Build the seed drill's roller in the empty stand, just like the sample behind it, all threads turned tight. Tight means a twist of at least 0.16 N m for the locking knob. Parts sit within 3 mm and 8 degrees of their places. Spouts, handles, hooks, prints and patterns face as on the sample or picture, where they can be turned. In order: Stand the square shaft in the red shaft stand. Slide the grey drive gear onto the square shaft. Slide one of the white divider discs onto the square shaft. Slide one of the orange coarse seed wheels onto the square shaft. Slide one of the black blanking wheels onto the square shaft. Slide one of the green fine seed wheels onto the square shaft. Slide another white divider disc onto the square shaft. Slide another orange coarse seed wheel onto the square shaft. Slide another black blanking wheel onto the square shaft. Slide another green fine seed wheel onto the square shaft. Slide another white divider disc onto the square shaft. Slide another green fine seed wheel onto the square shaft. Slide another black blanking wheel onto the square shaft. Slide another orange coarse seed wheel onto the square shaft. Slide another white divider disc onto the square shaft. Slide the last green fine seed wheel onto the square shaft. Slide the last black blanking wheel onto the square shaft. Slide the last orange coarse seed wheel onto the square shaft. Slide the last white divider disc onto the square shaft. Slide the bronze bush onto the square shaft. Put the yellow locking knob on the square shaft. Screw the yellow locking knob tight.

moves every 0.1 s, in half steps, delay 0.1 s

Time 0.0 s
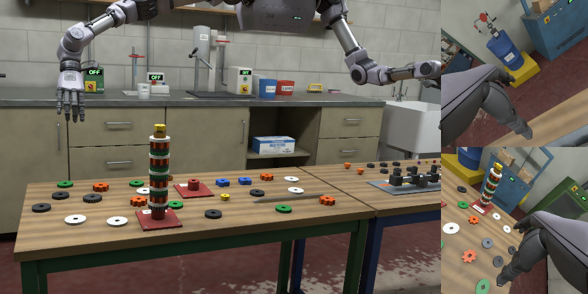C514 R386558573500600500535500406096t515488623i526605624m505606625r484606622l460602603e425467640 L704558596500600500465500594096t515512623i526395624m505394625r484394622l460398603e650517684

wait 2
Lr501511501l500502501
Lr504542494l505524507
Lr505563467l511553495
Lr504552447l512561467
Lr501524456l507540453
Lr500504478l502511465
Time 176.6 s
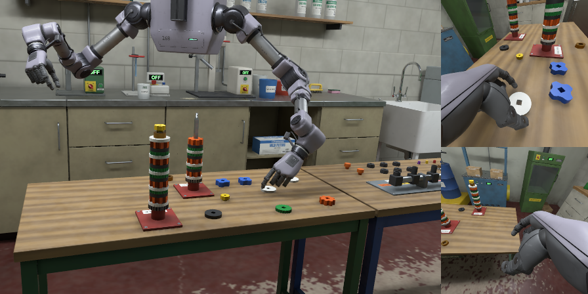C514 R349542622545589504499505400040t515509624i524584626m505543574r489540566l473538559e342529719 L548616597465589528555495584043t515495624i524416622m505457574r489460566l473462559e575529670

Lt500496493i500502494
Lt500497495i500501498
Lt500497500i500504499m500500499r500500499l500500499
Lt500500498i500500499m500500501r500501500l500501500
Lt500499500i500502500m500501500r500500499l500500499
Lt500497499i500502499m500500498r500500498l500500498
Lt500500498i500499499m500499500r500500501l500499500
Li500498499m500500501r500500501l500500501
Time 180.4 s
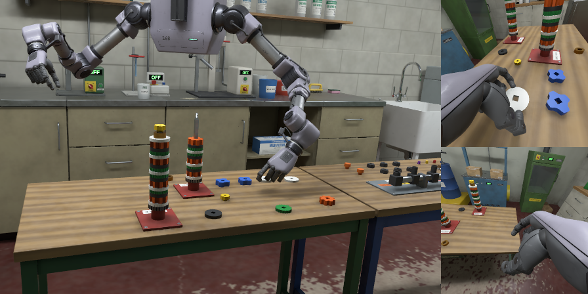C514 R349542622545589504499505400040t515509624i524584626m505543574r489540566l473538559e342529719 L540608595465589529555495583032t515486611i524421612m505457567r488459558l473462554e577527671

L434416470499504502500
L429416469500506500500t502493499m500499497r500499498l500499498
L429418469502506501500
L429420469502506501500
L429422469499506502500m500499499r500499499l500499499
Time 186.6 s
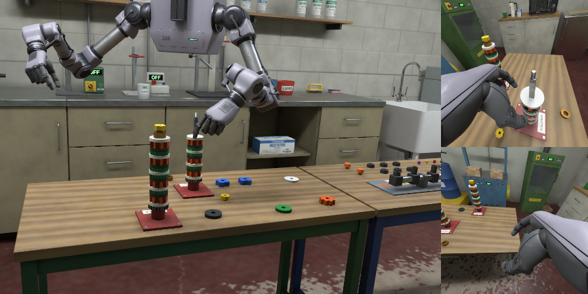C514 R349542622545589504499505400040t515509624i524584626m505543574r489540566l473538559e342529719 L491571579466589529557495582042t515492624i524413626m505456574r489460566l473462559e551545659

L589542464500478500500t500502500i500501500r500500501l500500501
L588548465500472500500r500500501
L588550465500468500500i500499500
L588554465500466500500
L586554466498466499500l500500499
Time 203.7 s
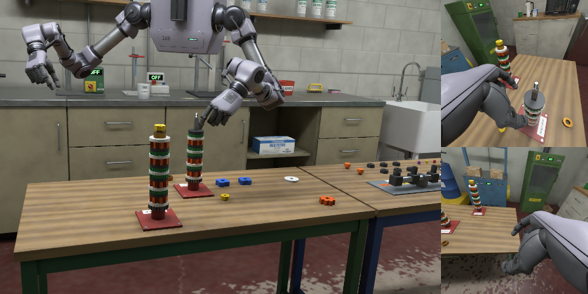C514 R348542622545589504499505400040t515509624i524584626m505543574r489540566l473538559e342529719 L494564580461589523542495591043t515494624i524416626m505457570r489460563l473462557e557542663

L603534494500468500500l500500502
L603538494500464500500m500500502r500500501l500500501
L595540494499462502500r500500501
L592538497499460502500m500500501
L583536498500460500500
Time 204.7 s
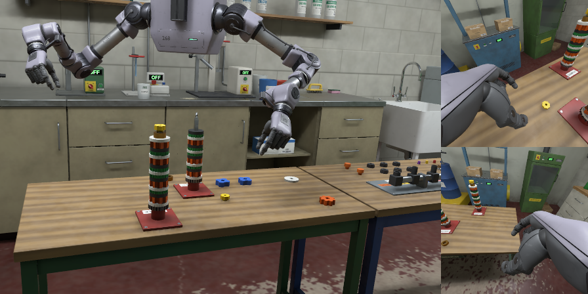C514 R349542622545589504499505400040t515509624i524584626m505543574r489540566l473538559e342529719 L539581577455589494477495597041t515492624i524416626m505457574r489460566l473462559e587514676

L570536499498458499500
L570536499500458500500
L572536498500460500500
L574536497500460500500
L574538497500460500500
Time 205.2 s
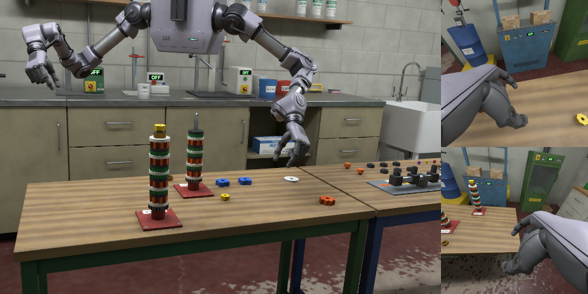C514 R349542622545589504499505400040t515509624i524584626m505543574r489540566l473538559e342529719 L556590576459589480448495585041t515492624i524416626m505457574r489460566l473462559e585517681

L579542498500460500500
L584546497500460500500
L590550498501460498500
L592554497501464498500
L590556495498468499500
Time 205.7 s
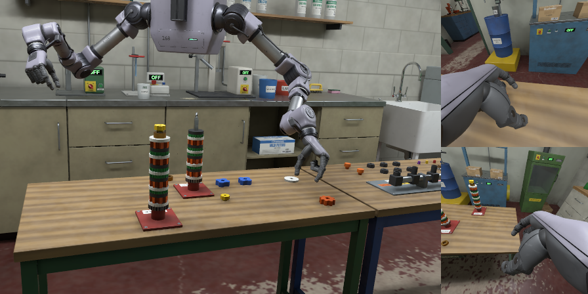C514 R349542622545589504499505400040t515509624i524584626m505543574r489540566l473538559e342529719 L578601575468589468422494562041t515492624i524416626m505457574r489460566l473462559e580525682

L580554496498476499500
L564548498501484498500
L540536498501492498500
L523526498
L507514500
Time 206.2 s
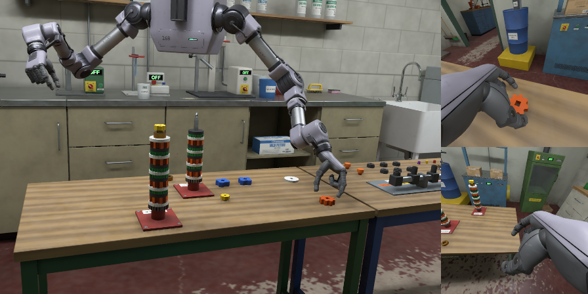C514 R349542622545589504499505400040t515509624i524584626m505543574r489540566l473538559e342529719 L595613574474589463413495549041t515492624i524416626m505457574r489460566l473462559e571534677

hold
hold
hold
L500516500t500498500i500504500
L501532503t500496500i500505500
L498530503i500505500
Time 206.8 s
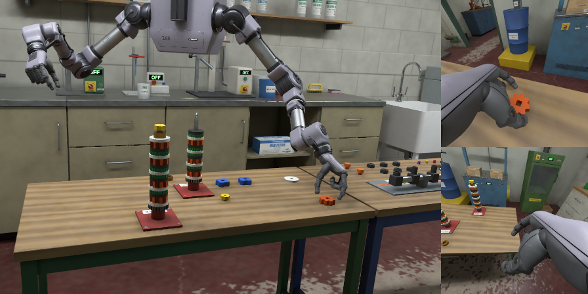C514 R349542622545589504499505400040t515509624i524584626m505543574r489540566l473538559e342529719 L595616574474589463413495549039t515491624i524417626m505457574r489460566l473462559e568536675

L499516502t500497500i500505500
L501504498t500497500i500505500
Li500505500
Lt500497500i500505500
Lt500496500i500505500
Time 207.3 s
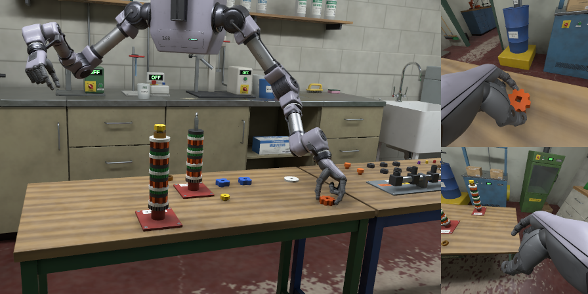C514 R349542622545589504499505400040t515509624i524584626m505543574r489540566l473538559e342529719 L595619574474589463413495549031t515487624i523425626m505457574r489460566l473462559e567538674

Lt500499500i500501500
Lt500495500i500505499m500500499r500500499l500500499
Lt500490499i499509498m500500497r500500497l500500497
hold
Lt501489499i499510498m500500497r500500497
L500498500i499511498m500500497r500500497l500500498
L500490500m500500497l500500498
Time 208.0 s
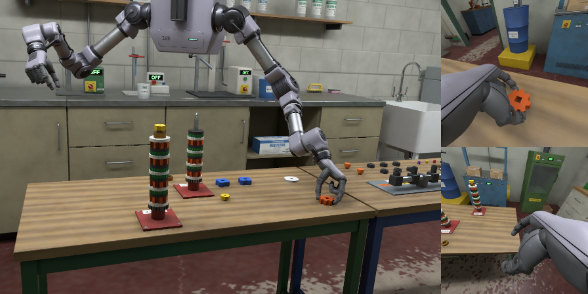C514 R349542622545589504499505400040t515509624i524584626m505543574r489540566l473538559e342529719 L595619574474589463413495549028t515485624i523427625m505457571r489460562l473462556e567538675

L497480501t502489499m500500497r500500497l500500498
L488468499500502500500i499510498m500500497r500499497l500499498
L471456500500506500500
L447444500500514500500m500500497r500499498l500499498
L430436501500522500500
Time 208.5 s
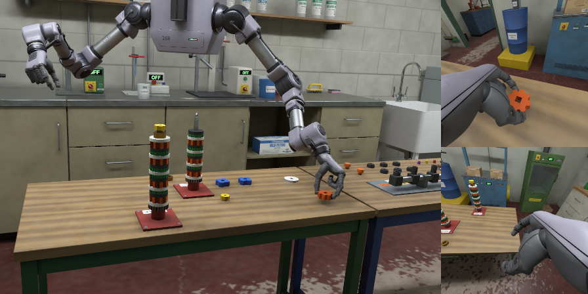C514 R349542622545589504499505400040t515509624i524584626m505543574r489540566l473538559e342529719 L592613574473589463414495551028t515485624i523427625m505457567r488459558l473461553e571534678

L415432498499530502500m500499497r500499498l500499498
L410434497499536502500
L413440500500538500500
L413440500500542500500
L421446500501542503500
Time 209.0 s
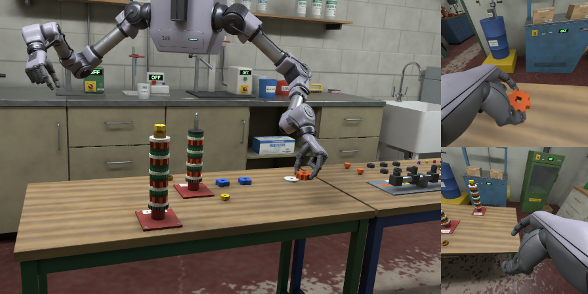C514 R349542622545589504499505400040t515509624i524584626m505543574r489540566l473538559e342529719 L569595575465589472432496573029t515485624i523427625m505456563r488458556l472460551e583521682

L425448497501542503500
L427452497500542500500
L429454498500542500500
L429454498500542500500
L431456499502542501500
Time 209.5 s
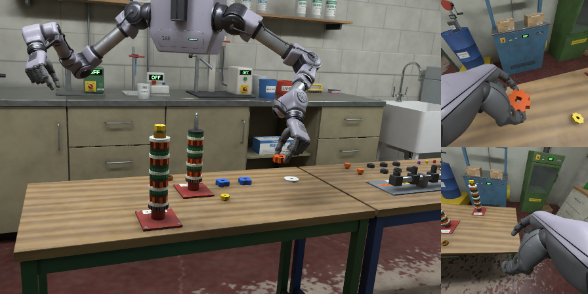C514 R349542622545589504499505400040t515509624i524584626m505543574r489540566l473538559e342529719 L549583575457589487463495593029t515485624i523427625m505456563r488458556l472460551e589509676

L429454498501542503500
L429454498499540502500
L429456498500540500500
L426456499500540500500
L422452498500542500500
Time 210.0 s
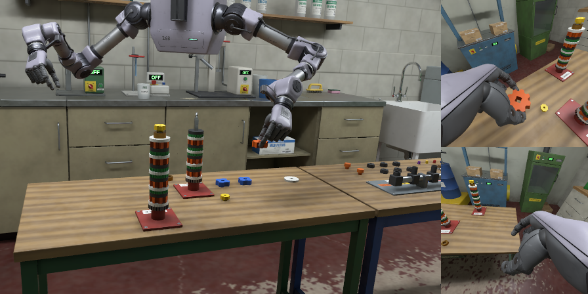C514 R349542622545589504499505400040t515509624i524584626m505543574r489540566l473538559e342529719 L533573575455589501494496600029t515485624i523427625m505456563r488458556l472460551e590504669

L418450500500542500500
L412448501502540501500
L408446503502540501500
L403442505500536500500
L402440506500532500500
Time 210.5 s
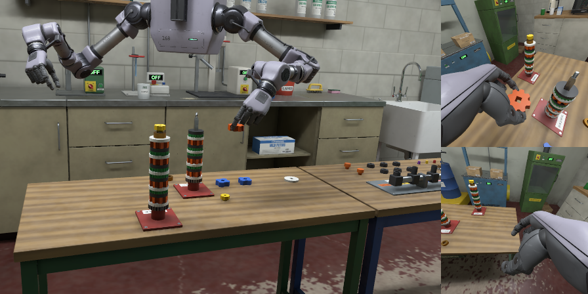C514 R349542622545589504499505400040t515509624i524584626m505543574r489540566l473538559e342529719 L512560576458589518530495595029t515485624i523427625m505456563r488458556l472460551e581519663

L413448507500524500500
L431458509500516500500
L453470509
L471484507
L487492505
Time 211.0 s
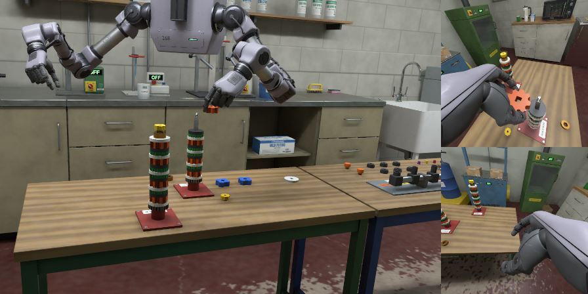C514 R349542622545589504499505400040t515509624i524584626m505543574r489540566l473538559e342529719 L491547579462589525547496588029t515485624i523427625m505456563r488458556l472460551e557539653

hold
hold
hold
L492500504
L482500509t503489499m500499499r500499500l500499500
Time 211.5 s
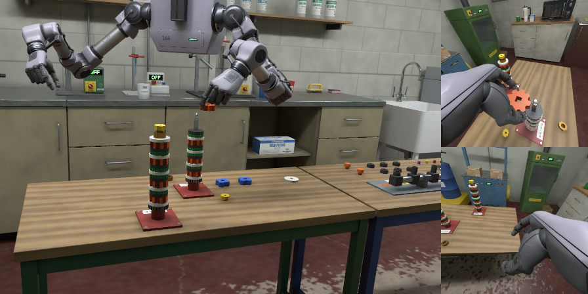C514 R349542622545589504499505400040t515509624i524584626m505543574r489540566l473538559e342529719 L490546579462589525547496588029t515485624i523427625m505456563r488458556l472460551e556539653

L465502520
L457504524
L463512523
L477520513
L491528506
